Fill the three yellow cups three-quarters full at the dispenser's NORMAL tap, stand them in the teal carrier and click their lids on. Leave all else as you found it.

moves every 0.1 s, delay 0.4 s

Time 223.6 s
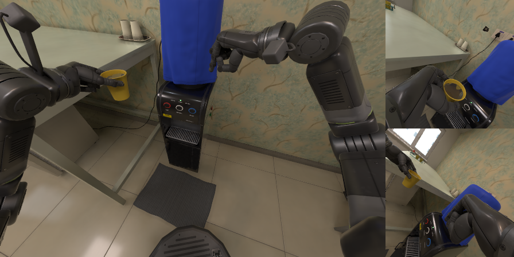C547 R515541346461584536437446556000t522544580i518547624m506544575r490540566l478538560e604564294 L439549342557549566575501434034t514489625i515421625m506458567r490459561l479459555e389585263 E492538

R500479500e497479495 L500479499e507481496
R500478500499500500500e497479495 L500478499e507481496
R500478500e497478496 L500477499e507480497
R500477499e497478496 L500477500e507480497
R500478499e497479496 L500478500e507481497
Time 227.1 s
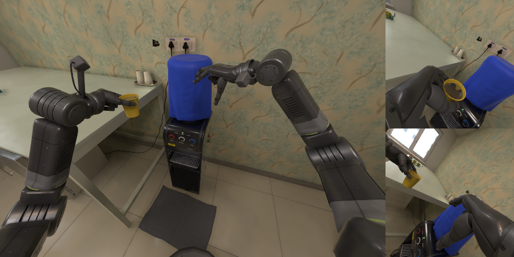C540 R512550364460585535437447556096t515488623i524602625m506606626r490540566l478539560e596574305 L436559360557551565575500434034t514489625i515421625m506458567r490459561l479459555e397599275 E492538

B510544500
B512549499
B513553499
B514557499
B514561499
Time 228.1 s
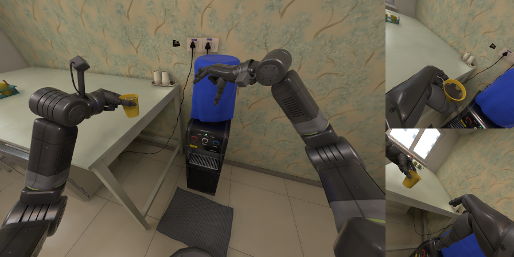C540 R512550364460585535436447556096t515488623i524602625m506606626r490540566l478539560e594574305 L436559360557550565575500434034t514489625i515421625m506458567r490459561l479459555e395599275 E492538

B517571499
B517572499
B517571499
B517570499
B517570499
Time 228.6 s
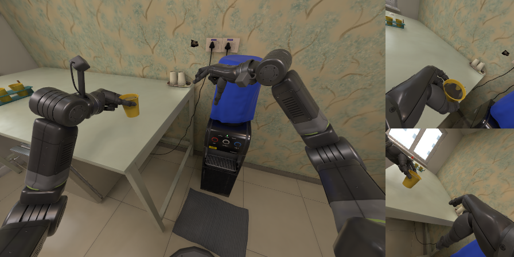C540 R512550364461585535436447556096t515488623i524602625m506606626r490540566l478539560e594574305 L437559360557550565575500434034t514489625i515421625m506458567r490459561l479459555e395599275 E492538

B515566499
B515565499
B514561499
B514557500
B513552500
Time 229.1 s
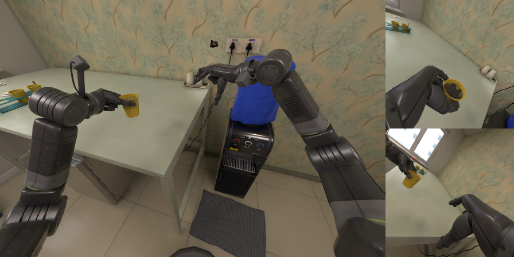C540 R512550364461585535436447556096t515488623i524602625m506606626r490540566l478539560e595573305 L437559360557550565575500434034t514489625i515421625m506458567r490459561l479459555e396599275 E492538

B512548499
B510543499
B509538500
B508533500
B506527499
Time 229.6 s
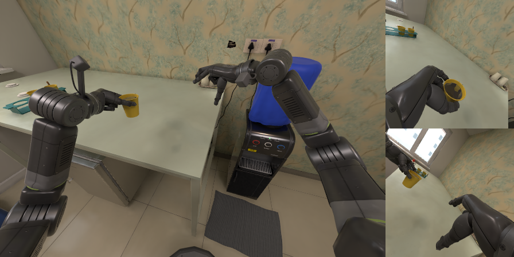C540 R512550364461585535436447556096t515488623i524602625m506606626r490540566l478539560e596573305 L437559360557550565575500434034t514489625i515421625m506458567r490459561l479459555e397599275 E492538

B505522499
B504515500
B502509500
B501504500
B501504500
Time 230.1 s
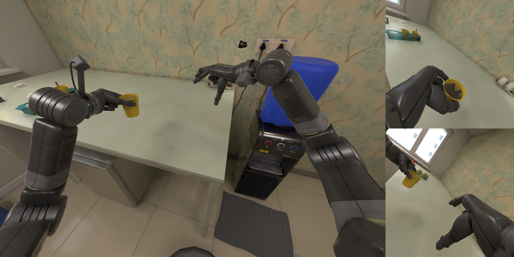C540 R512550363461585535436447556096t515488623i524602625m506606626r490540566l478539560e598573304 L437559360557550565575500434034t514489625i515421625m506458567r490459561l479459555e399599275 E492538

B503509500
B506517500
B508524500
B510529500
B512535499
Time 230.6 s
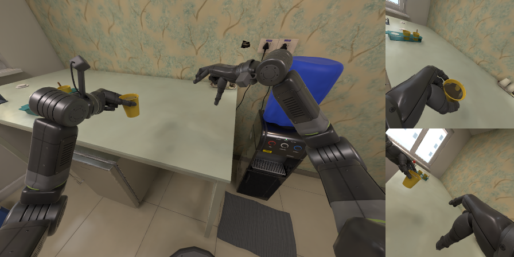C540 R512550364460585535437447556096t515488623i524602625m506606626r490540566l478539560e597573305 L437558360557550565575500434034t514489625i515421625m506458567r490459561l479459555e398599275 E492538

B514540499
B516546499
B518551500
B519555500
B521560500
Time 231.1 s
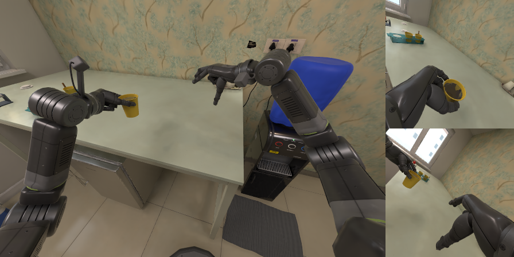C540 R512550364461585535436447556096t515488623i524602625m506606626r490540566l478539560e595573305 L436559360557550565575500434034t514489625i515421625m506458567r490459561l479459555e397599276 E492538

B521562499
B523566499
B523567499
B525570499
B524570499
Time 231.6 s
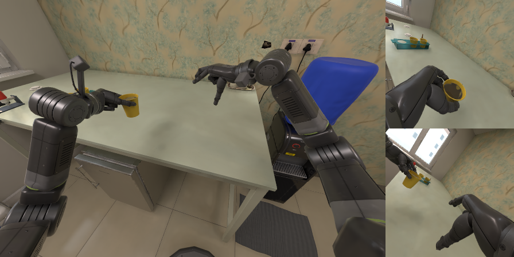C540 R512550364460585535436447556096t515488623i524602625m506606626r490540566l478539560e594573305 L436559360557550565575500434034t514489625i515421625m506458567r490459561l479459555e395599276 E492538

B525571499
B525572499
B524570499
B524571499
B523567499
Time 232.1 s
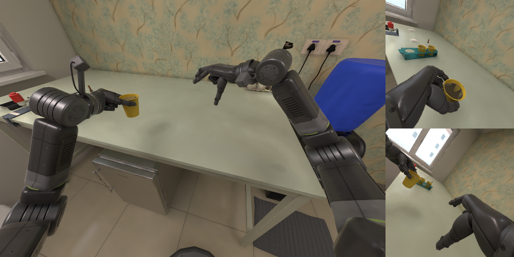C540 R512550364460585535437447556096t515488623i524602625m506606626r490540566l478539560e594574305 L437559360557550565575500434034t514489625i515421625m506458567r490459561l479459555e395599276 E492538

B523566499
B522563499
B521560499
B520556500
B518551500
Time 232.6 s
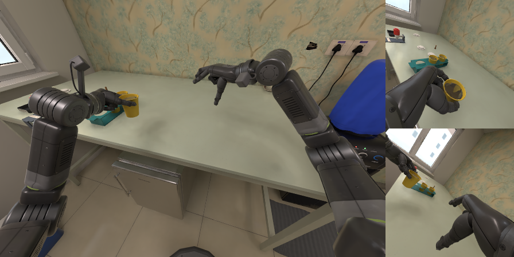C540 R512550364461585535436447556096t515488623i524602625m506606626r490540566l478539560e595573305 L437559360557550565575500434034t514489625i515421625m506458567r490459561l479459555e396599276 E492538

B516548499
B514541499
B512535500
B511530500
B508524499
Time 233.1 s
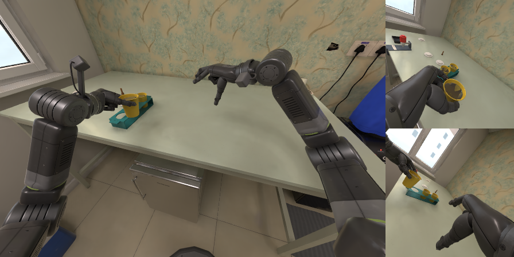C540 R512550363461585535436447556096t515488623i524602625m506606626r490540566l478539560e596573305 L437559360557550565575500434034t514489625i515421625m506458567r490459561l479459555e397599275 E492538

B506518500
B504512500
hold
hold
hold
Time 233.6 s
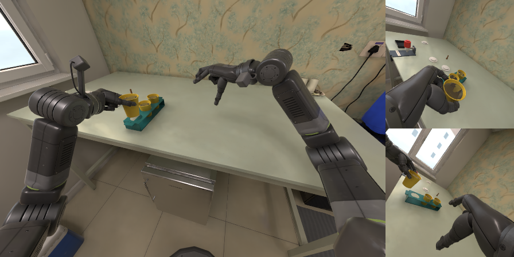C540 R512550363461585535436447556096t515488623i524602625m506606626r490540566l478539560e598573304 L437559360557550565575500434034t514489625i515421625m506458567r490459561l479459555e399599275 E492538

hold
hold
hold
hold
hold
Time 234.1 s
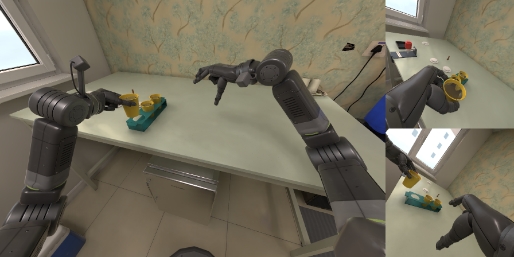C540 R512550364460585535437447556096t515488623i524602625m506606626r490540566l478539560e598573305 L437558360557550565575500434034t514489625i515421625m506458567r490459561l479459555e399599275 E492538

hold
hold
hold
hold
R498499503t500507502i500499500m500498500 L498500503
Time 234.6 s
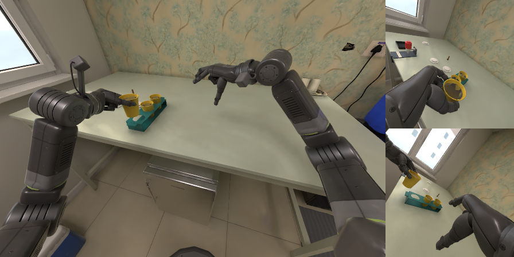C540 R512550364461585535436447556096t515488623i524602625m506606626r490540566l478539560e598573305 L437559360557550565575500434034t514489625i515421625m506458567r490459561l479459555e399599275 E492538

R497500507t500513502i500494500m500492500 L497502508
R496500511t500515501i500491500m500489500 L495504514
R494500514500499499500t500511500m500489500 L494505518
R493500518499499499500t500508499i500492499m500489500 L492507523
R492500521t500503500i500497500m500490500 L491510527500500499500
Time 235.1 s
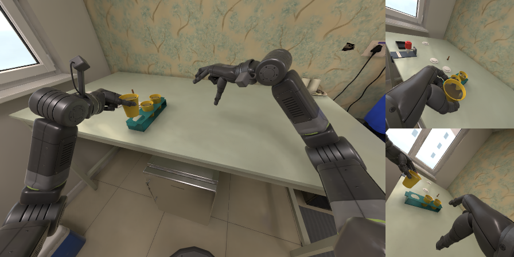C540 R512550365460585535437447556096t515491624i524600626m506605626r490540566l478539560e597573305 L436559361557550565575500434034t514489625i515421625m506458567r490459561l479459555e399599275 E492538

R492500523500499500500t500504500i500497500m500495500 L490514530
R492501524500499499500t500502500i500501500m500500499 L490517530
R492501522t500505500i500499500m500501500r500501499l500500498 L492517526
R493500520t500501500m500498500r500501500l501500500 L493516522
R494500516500499500500i500496500 L494514515
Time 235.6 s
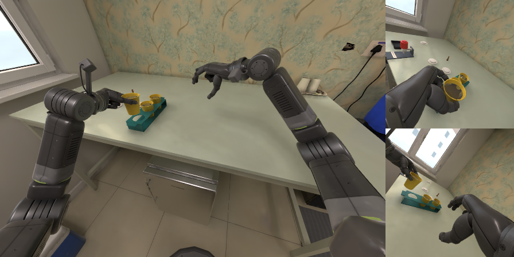C540 R509551373461586534435448556068t515506624i523589626m506588626r490540566l478539560e590572309 L433563372558550564575499433034t514489625i515421625m506458567r490459561l479459555e402599277 E492538

R496499514r500500501l500500501 L495513511
R496499509t500502500i500501500 L498510505
R497499506t500504500i500501500m500499500r500500498l500500498 L500508502
Rt500499500i500499500r500499500l501500500 L501504499
R500499500t500498500r500499500
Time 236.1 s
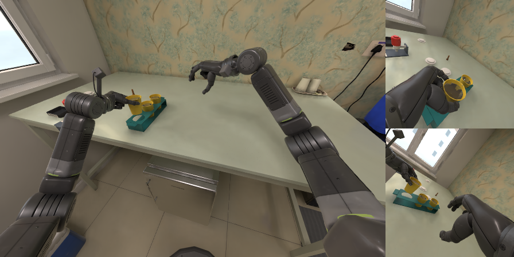C540 R505552384461586532434450555063t515509625i523587626m506586625r490541566l479539560e583570312 L429572384558550564575499433034t514489625i515421625m506458567r490459561l479459555e404600277 E492538

R501499499r500500501l500500501
hold
L500498499
hold
hold
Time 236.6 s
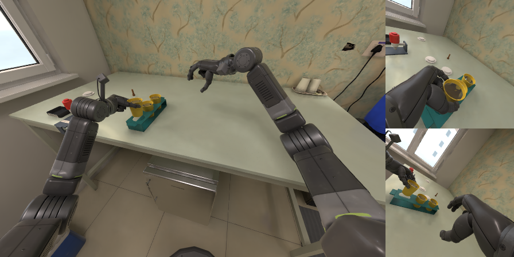C540 R504552387461586532434449555061t515509625i523586626m506585625r490540566l479539560e582569313 L429576385558550564575499434034t514489625i515421625m506458567r490459561l479459555e404601277 E492538

hold
L499498499
hold
hold
L500498498
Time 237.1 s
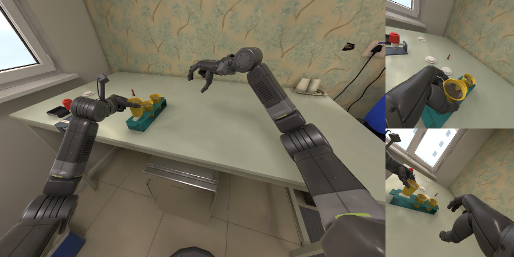C540 R504552387461586532434449555062t515509625i523585626m506585625r490540566l479539560e582569313 L428575385558550564575499434034t514489625i515421625m506458567r490459561l479459555e404601277 E492538

hold
hold
hold
L501504499
L501510499499500499500e498503496
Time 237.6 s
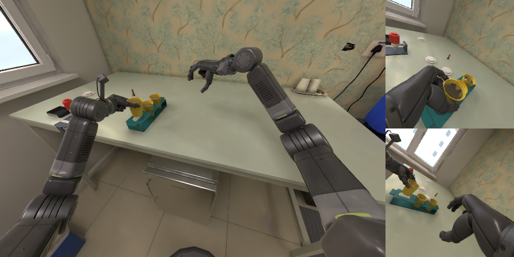C540 R504552387461586532434449555062t515509625i523585626m506585625r490540566l479539560e582569313 L428575385558550564575499434034t514489625i515421625m506458567r490459561l479459555e404601277 E492538

L501515498
L499517497
L499519496
L498518497
L498518497
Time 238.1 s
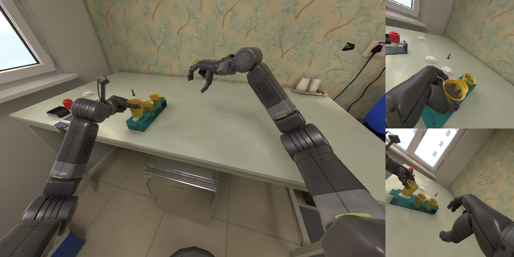C540 R504552387461586532434449555062t515509625i523585626m506585625r490540566l479539560e582569313 L428578385558550564575498434034t514489625i515421625m506458567r490459561l479459555e404602276 E492538

L498518497
L499514497
L500510498
hold
L501502499
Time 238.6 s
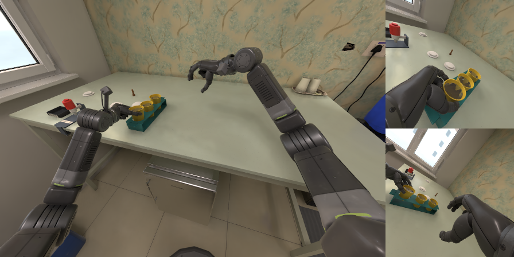C540 R504552387461586532434449555062t515509625i523585626m506585625r490540566l479539560e582569313 L428588384558550564575498434034t514489625i515421625m506458567r490459561l479459555e404607271 E492538

hold
hold
hold
hold
Lt500502500i500494501m500498507r500501505l501502503
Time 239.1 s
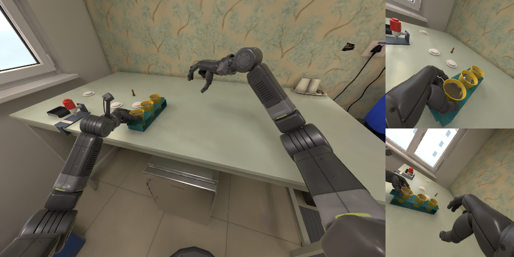C540 R504552387461586532434449555062t515509625i523585626m506585625r490540566l479539560e582569313 L427591384558550564575498434034t515489625i515421625m506458567r490459561l479459555e404609270 E492538

Lt500508499i500487500
Lt500516499i500479499
Lt500513499i500486499m500499503l500500502
Lt500507500i500495500m500500503r500500501
Lt500501500m500500502
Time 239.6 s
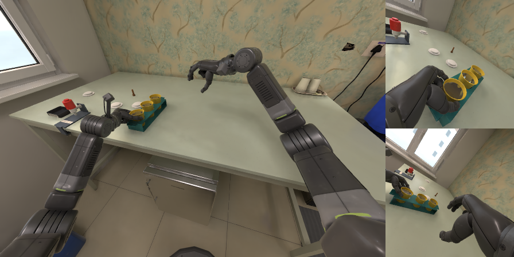C540 R504552387461586532434449555062t515509625i523585626m506585625r490540566l479539560e582569313 L427592384558550564575498434037t515489625i515419626m506457570r490460563l479461557e404609270 E492538

Lt500499501m500500501
Li500501500r500499501
Lm500500499
hold
L499498498
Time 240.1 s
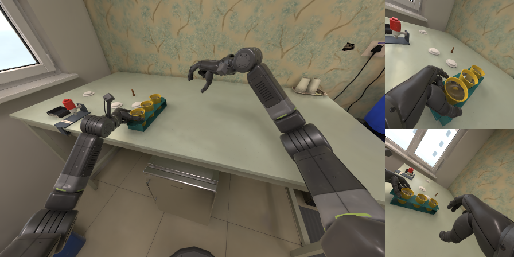C540 R504552387461586532434449555062t515509625i523585626m506585625r490540566l479539560e582569313 L428592384558550564575498434058t515503624i515404625m506456575r490460566l479461559e404609270 E492538

L494494492r499500499
L488490486
L483485481m500501500r500500499
L481480479
L480470477
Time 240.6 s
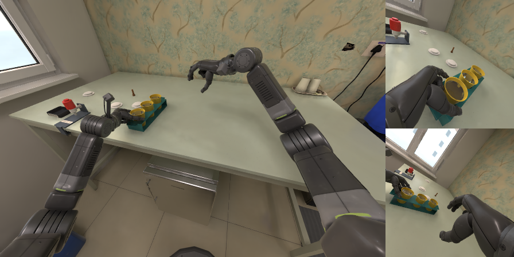C540 R504552387461586532434449555062t515509625i523585626m506585625r490540566l479539560e582569313 L427592384558550564575498434057t515502625i515404625m506456574r490459567l479461560e403609269 E492538

L481463477500501501500e478483495
L487463478497504506500m500499500
L494470480495507510500
L501481482493510513500
L505490485493511515500
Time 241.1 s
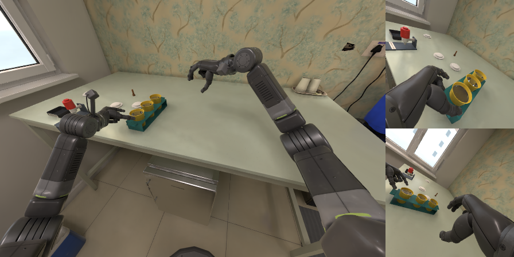C540 R504552387461586532434449555062t515509625i523585626m506585625r490540566l479539560e582569313 L419582374558550564575498434056t515502625i515404625m506457574r490459566l479461559e395605265 E492538

L507494487492511516500
L507494488492510515500
L507494487492510515500
L507495487493510515500
L508495487493510515500
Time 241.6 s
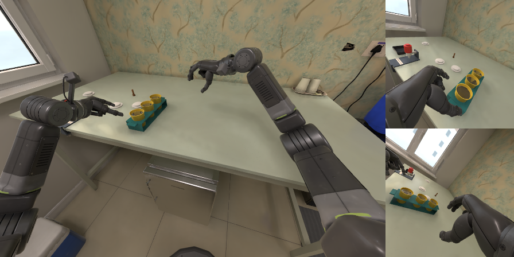C540 R504552387461586532434449555062t515509625i523585626m506585625r490540566l479539560e582569313 L417572365555567551565505424057t515502625i515404625m506456574r490459566l479461559e387594266 E492538

L508495487492510515500
L508495487492510515500
L507495487492511515500
L508495487492511515500
L508495487493510515500
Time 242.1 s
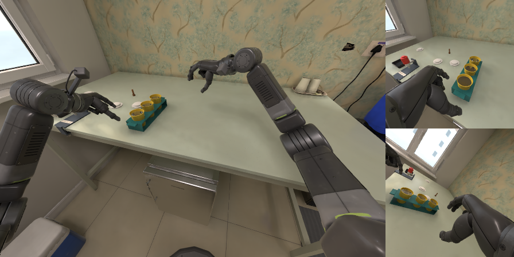C540 R504552387461586532434449555062t515509625i523585626m506585625r490540566l479539560e582569313 L420571359542585533549509413057t515502625i515404625m506456574r490459566l479461559e385585270 E492538

L508496487493510515500
L508496487493510515500
L508496488492510514500
L508496489493509513500e501480507
L507497491494507511500e498481503
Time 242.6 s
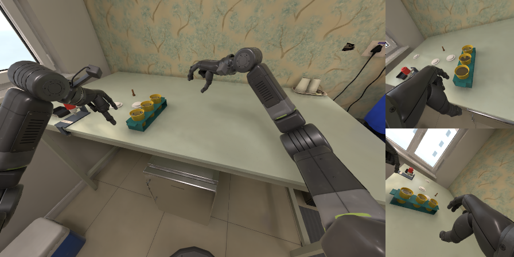C540 R504552387461586532434449555062t515509625i523585626m506585625r490540566l479539560e582569313 L422570353525596516533507406057t515502625i515404625m506456574r490459566l479461559e385579274 E492538

L504498493496505508500e497485501
L502498495e498492500
Le500499500
hold
hold
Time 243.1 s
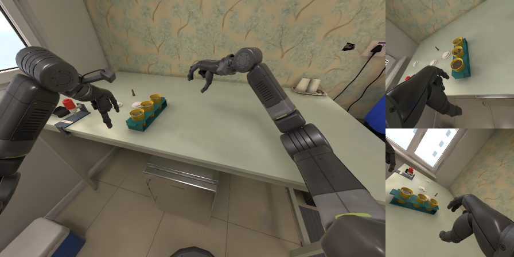C540 R504552387461586532434449555062t515509625i523585626m506585625r490540566l479539560e582569313 L425569347502600501516501401057t515502625i515404625m506456574r490459566l479461559e386569277 E492538

hold
L501499499
hold
L502500499
hold
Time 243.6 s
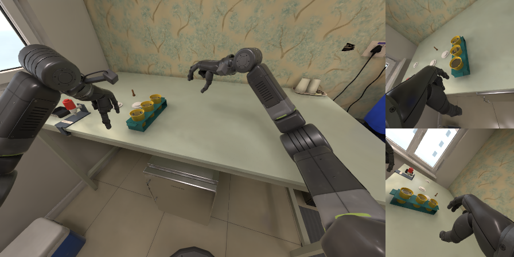C540 R504552387461586532434449555062t515509625i523585626m506585625r490540566l479539560e582569313 L425569346500600500514500401057t515502625i515404625m506456574r490459566l479461559e386569277 E492538

hold
hold
hold
Lt500501499i501498500m500500505
Lt500504499i504495500m499494525
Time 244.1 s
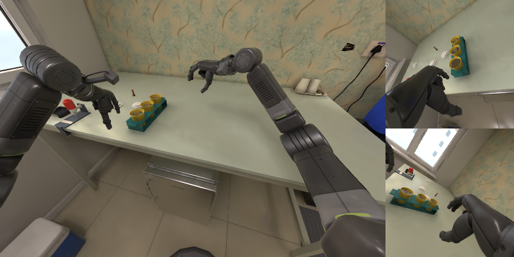C540 R504552387461586532434449555062t515509625i523585626m506585625r490540566l479539560e582569313 L426569346500600500514500401057t515502625i515404625m506456574r490459566l479461559e386569277 E492538

Lt500508499i506492500m499469545
Lt500509499i506495500m501443544
Li504498500m504445527
Li502498499m500465507
Lm500486499
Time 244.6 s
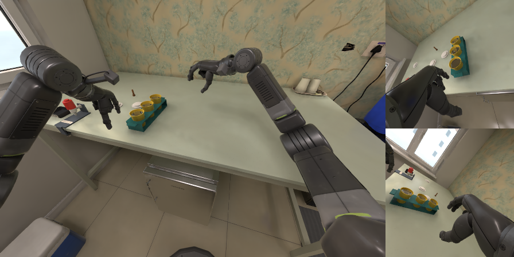C540 R504552387461586532434449555062t515509625i523585626m506585625r490540566l479539560e582569313 L426569346500600500514500401061t515504624i518401625m504455589r490459566l479461559e386569277 E492538

hold
Le498497499
Le493489495
Le489482491
Le487476489
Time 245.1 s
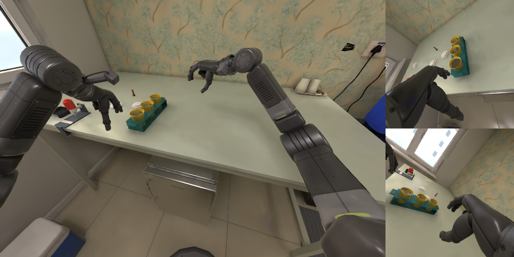C540 R504552387461586532434449555062t515509625i523585626m506585625r490540566l479539560e582569313 L426569346500600500514500401096t515512623i523395624m507396625r490459566l479461559e386569277 E492538

Le489477490
Le490477489
Le492479490
hold
hold
